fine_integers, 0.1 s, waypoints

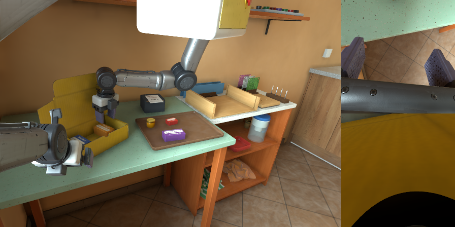R 392 -29 94, 11 0 -99, -7 -100 0, 50. L 227 258 122, 38 -52 -76, -80 -60 0, 94. Base. Camera -209 522 485, 42 -80 -42, -87 -49 6
39152,-2950,9409,-31345,1081,-1704,4958,22748,25812,12223,24024,-12098,8793,9400,0,0,0

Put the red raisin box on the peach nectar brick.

34835,-8927,11045,-31121,-3050,-1639,5757,22806,25688,12252,23996,-12155,8796,9400,11,15,-3
